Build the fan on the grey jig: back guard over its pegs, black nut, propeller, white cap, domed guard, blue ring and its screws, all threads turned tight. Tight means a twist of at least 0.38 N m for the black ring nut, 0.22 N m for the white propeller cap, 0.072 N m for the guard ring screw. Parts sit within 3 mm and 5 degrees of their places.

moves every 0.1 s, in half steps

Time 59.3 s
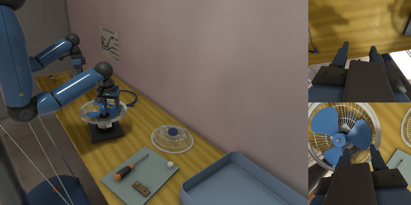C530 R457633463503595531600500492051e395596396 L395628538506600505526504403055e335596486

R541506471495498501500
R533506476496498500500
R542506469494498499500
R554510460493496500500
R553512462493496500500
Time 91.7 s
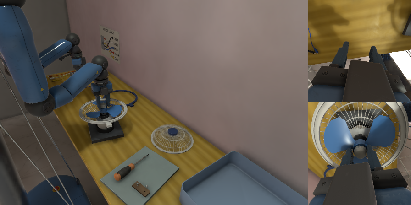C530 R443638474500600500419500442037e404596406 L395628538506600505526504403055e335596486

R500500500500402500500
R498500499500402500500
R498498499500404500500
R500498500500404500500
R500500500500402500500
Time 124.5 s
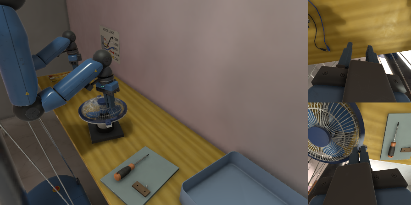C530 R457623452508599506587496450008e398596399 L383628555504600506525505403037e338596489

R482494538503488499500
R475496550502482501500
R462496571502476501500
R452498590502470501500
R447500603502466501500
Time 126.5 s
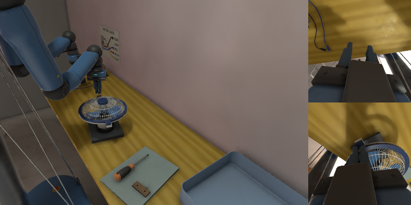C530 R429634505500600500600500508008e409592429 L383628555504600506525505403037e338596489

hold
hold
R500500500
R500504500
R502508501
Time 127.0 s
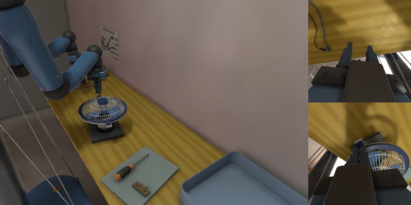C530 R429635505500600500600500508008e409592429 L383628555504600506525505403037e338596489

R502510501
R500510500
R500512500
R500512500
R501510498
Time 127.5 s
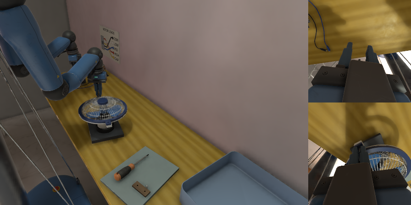C530 R430638505500600500600500508008e409592429 L383628555504600506525505403037e338596489

R501510498
R500510500
hold
hold
R500500500499544502500
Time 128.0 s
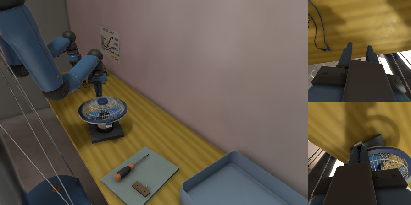C530 R430640505500600500600500508008e409592428 L383628555504600506525505403037e338596489

R500500500499590502500
R500500500500606500500
R498500499500598500500
R498500499500560500500
R498500499500520500500
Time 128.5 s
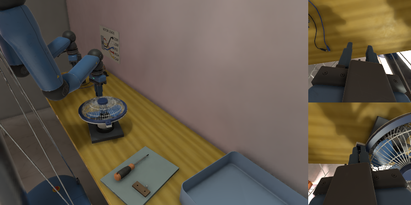C530 R430640505500600500575500434008e409592429 L383628555504600506525505403037e338596489

hold
hold
R500500500500500500512
hold
hold
hold
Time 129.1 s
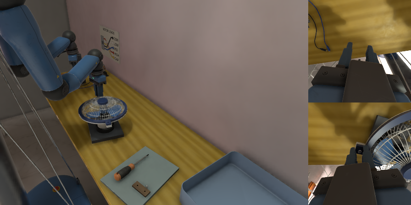C530 R430640505500600500574500433020e409592429 L383628555504600506525505403037e338596489

hold
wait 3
R498478499
R498458499
R502452497
R504454493
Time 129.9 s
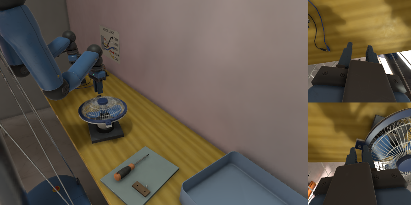C530 R430633505500600500574500433020e409592429 L383628555504600506525505403037e338596489

R509462485500498500500
R515472474500496500500
R517484468503496499500
R521490466505496499500
R524494461505494499500
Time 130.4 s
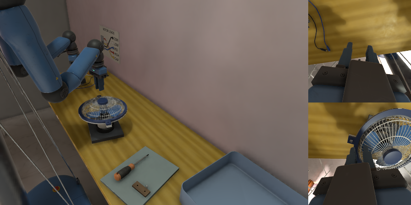C530 R434626498501600503576501435020e409593425 L383628555504600506525505403037e338596489

R529496452504494498500
R542498430503492495500
R555498409503490495500
R562500397502488497500
R564500394500486496500
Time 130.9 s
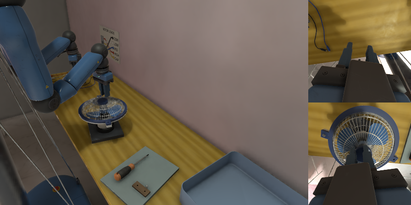C530 R447625477503600507582501442020e406596410 L383628555504600506525505403037e338596489

R560502401498488496500
R552504414495490497500
R537504438495492497500
R525504459497494498500
R525508459496496500500
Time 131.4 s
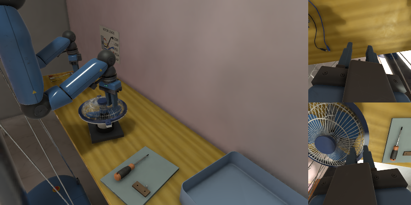C530 R459626456505600505587499450020e402596402 L383628555504600506525505403037e338596489

R529514448495494501500
R540526426494492506500
R551536407493490508500
R557544401495488504500
R560546401497488501500
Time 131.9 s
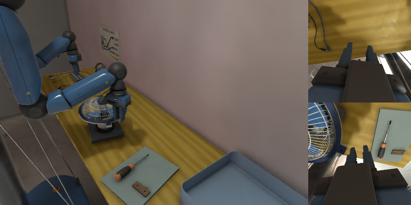C530 R471634435500600501591501458020e402596402 L383628555504600506525505403037e338596489

R558546400498488499500
R558548400498488499500
R560548401497488498500
R560546401497488498500
R560546401498488499500
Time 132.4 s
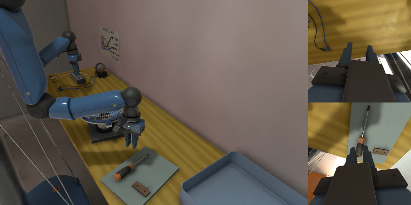C530 R488647407499600500595501469020e409596402 L383628555504600506525505403037e338596489

R560546401498488499500
R558544404498488499500
R553540413498488499500
R541530436499492497500
R526518460499496497500
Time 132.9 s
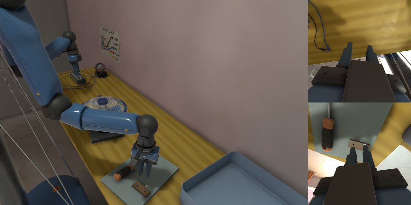C530 R502659383500600501598501479020e424593398 L383628555504600506525505403037e338596489

R513506482498498499500
R503500495
hold
hold
R502514501
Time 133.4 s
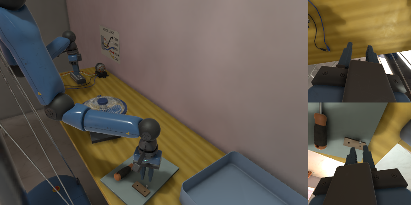C530 R504660381500600500598500480020e426593397 L383628555504600506525505403037e338596489

R503532499
R503544499
R502546501
R500538500
R500526500
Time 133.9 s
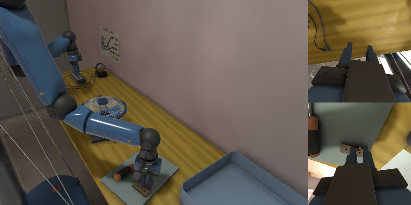C530 R504671381500600500598500480020e428592396 L383628555504600506525505403037e338596489

R500512500
hold
hold
R500500500500498500488
hold
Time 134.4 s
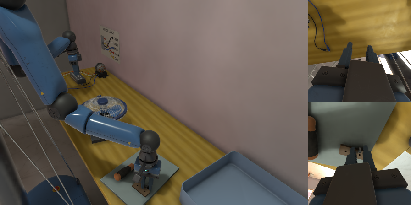C530 R504672381500600500598500480020e429592396 L383628555504600506525505403037e338596489

R500498500
hold
hold
hold
hold
R498500499500500500497
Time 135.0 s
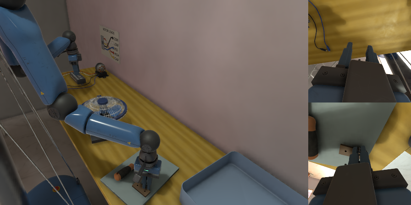C530 R504672381500600500598500480008e429592396 L383628555504600506525505403037e338596489

hold
hold
R500492500 L508500491500486500480
R500482500 L518502478500466500500
R500476500 L532504463497442501500
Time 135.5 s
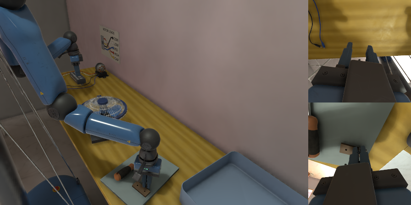C530 R504670381500600500598500480008e428592396 L386628552503600507543505410037e338596489

R495472504500496500500 L542504453497424501500
R482466522500478500500 L548504447497414501500
R468462541500458500500 L550504444497410498500
R451454562500438500500 L550504444498408496500
R436446578500422500500 L549506446496410495500
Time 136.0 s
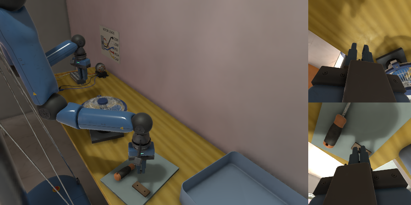C530 R495659392500600500598500518008e418595400 L400629536498600506596503472017e339596489

R432444585500416500500 L541504455496424495500
R433446584502416501500 L530502466498442496500
R443456571501428503500 L523502474499458497500
R455466555501444503500 L521502477499466497500
R469476540502458501500 L529502471497452498500
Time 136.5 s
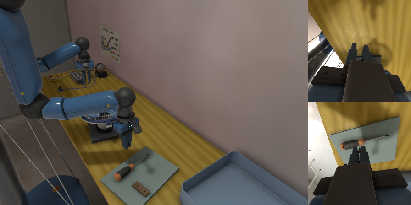C530 R480646411500600500566500575008e402596402 L408630528499600504598500521017e341596490

R477482530502468501500 L538502460497434498500
R470474538502460501500 L547504449497420498500
R458464554500446500500 L551506442496408500500
R453462558500442500500 L552504440497404498500
R456466553502446501500 L553504443499406497500
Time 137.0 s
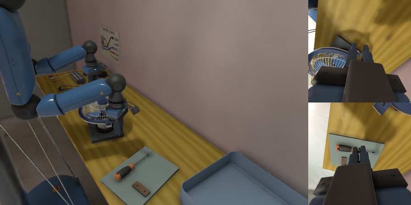C530 R470638424500600500526500597008e396596400 L422632513499600501551500586017e348596492

R469474540502460501500 L546504451499416497500
R478482529500472500500 L539506458499430497500
R475480534500466500500 L526508472498454499500
R468476541501458503500 L513510487498478499500
R470478538502462501500 L504508498501492498500
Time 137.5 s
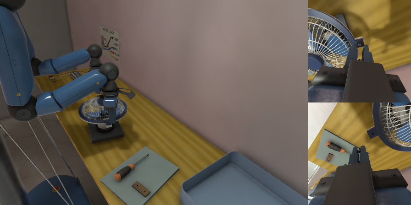C530 R462631434500600500490500599008e394596398 L430634505500600500507500600017e353595491

R475486529501470498500 L500502500500498500500
R475490529501472498500
R474490531503468499500
R480498525502472501500 L500500500
R486508520499480502500
